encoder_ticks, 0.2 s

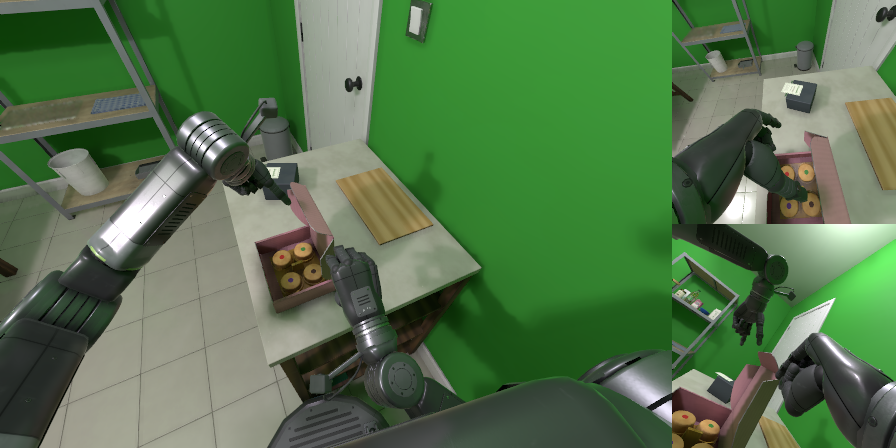R joints -20 22 -40 135 92 38 -99, 345 -82 220, 91 10 -41, 41 5 91, 0, tips 21 44 80, 18 47 124, 6 44 74, -10 40 66, -22 38 60. L joints 62 16 -52 98 35 -96 92, 532 5 258, 5 -46 -89, -89 -42 17, 72, tips 15 13 123, 15 -106 123, 6 -44 74, -10 -40 66, -22 -39 60. Torso joints 378. Base. Head -15 49. Camera 66 -19 648, 64 -17 -75, -25 -97 0
1825,2298,1588,3579,3096,2485,919,0,21,44,80,18,47,124,6,44,74,-10,40,66,-22,38,60,2751,2229,1455,3164,2443,954,3096,72,15,13,123,15,-106,123,6,-44,74,-10,-40,66,-22,-39,60,378,0,0,2048,1882,2601

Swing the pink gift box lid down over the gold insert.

1832,2302,1571,3514,2960,2518,1054,0,21,44,80,18,47,124,6,43,74,-10,40,66,-22,38,60,2844,2148,1352,3035,2473,924,3109,72,15,12,123,15,-105,123,6,-44,74,-10,-40,65,-21,-39,60,378,0,0,2048,1883,2601
